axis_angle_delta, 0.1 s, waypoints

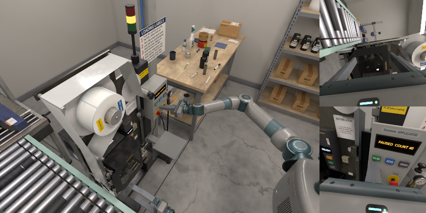R 857 -404 1127, 97 -4 -26, -4 -100 0, 0. L 787 168 1055, 98 -21 0, 0 0 100, 128. Base. Camera 541 500 2043, 25 -68 -69, -94 -34 0

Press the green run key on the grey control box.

right position: 2.0 -0.6 0.1; rotation: -0.23 0.02 0.97 0.6
left position: 0.0 0.0 0.0; rotation: -0.08 -0.02 -1.00 0.7
base: 0.0 0.0 0.0
